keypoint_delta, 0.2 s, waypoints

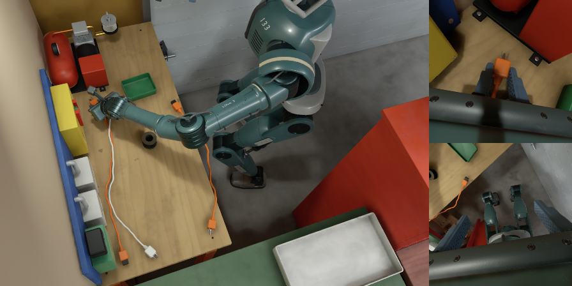R 30 920 986, 0 100 0, 9 0 100, 110. L -304 1323 776, -52 71 47, 67 1 74, 25. Base. Camera 2099, 9 90 43, 100 -10 0

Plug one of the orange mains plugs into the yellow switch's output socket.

L505500515483500481517500519 B500500500
